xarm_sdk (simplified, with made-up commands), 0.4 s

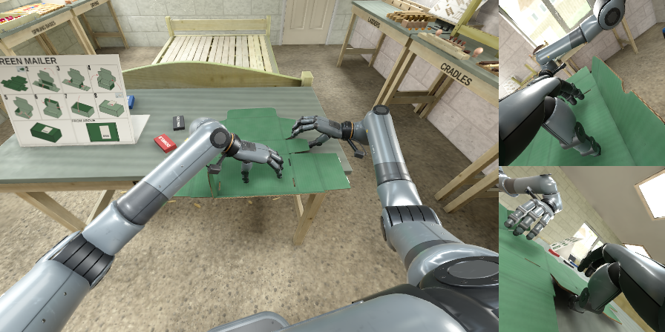R 622 -342 821, 34 65 -68, 31 61 73, 50, tips 17 14 124, 27 80 125, 6 80 125, -16 80 121. L 499 -161 818, -4 -22 -98, 14 97 -22, 85, tips 17 5 124, 28 -97 125, 6 -97 124, -17 -97 121. Base. Head -15 48. Camera 126 -20 1303, 65 -17 -74, -26 -97 0
right.set_servo_cartesian([622.4, -342.0, 820.7, 133.0, 0.5, 152.6])
right.set_gripper_position(443)
right.move_thumb(17.0, 13.5, 123.9)
right.move_index(26.5, 79.7, 124.7)
right.move_middle(5.6, 80.4, 124.6)
right.move_ring(-15.6, 80.3, 121.5)
left.set_servo_cartesian([498.9, -160.6, 817.7, -167.3, -0.3, 171.8])
left.set_gripper_position(753)
left.move_thumb(16.7, 4.6, 123.6)
left.move_index(28.1, -96.7, 124.7)
left.move_middle(5.6, -97.2, 124.4)
left.move_ring(-17.1, -97.3, 121.2)
base.move(0.0, 0.0, 0.0)
head.move(-14.9, 48.1)

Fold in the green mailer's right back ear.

right.set_servo_cartesian([622.4, -342.4, 820.6, 133.0, 0.5, 152.6])
right.set_gripper_position(442)
right.move_thumb(17.0, 13.6, 122.9)
right.move_index(26.5, 79.9, 124.7)
right.move_middle(5.6, 80.6, 124.6)
right.move_ring(-15.9, 80.1, 121.5)
left.set_servo_cartesian([557.0, -131.5, 803.3, -177.7, -0.1, 172.4])
left.set_gripper_position(746)
left.move_thumb(17.1, 4.4, 123.7)
left.move_index(27.8, -96.9, 124.6)
left.move_middle(5.6, -97.4, 124.4)
left.move_ring(-16.8, -97.5, 121.2)
